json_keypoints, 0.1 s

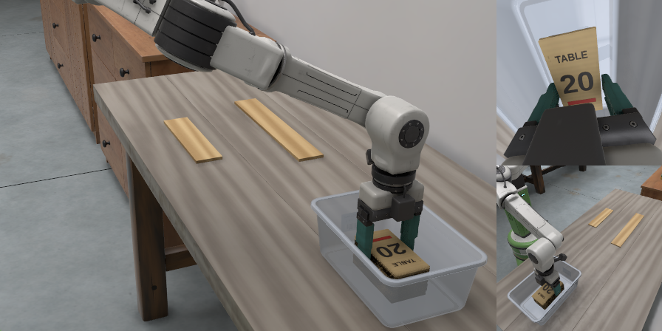R 728 -453 854, 0 0 -100, -100 3 0, 74. Base. Camera 113 -1283 1498, 36 82 -44, 92 -40 0
{"arm": {"points": [727.3, -453.6, 973.7, 774.4, -454.8, 853.9, 680.9, -452.0, 853.6]}, "base": [0.0, 0.0, 0.000]}

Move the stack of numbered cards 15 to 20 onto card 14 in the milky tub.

{"arm": {"points": [727.0, -453.5, 973.7, 775.2, -454.9, 853.9, 679.7, -452.0, 853.6]}, "base": [0.0, -0.1, 0.000]}
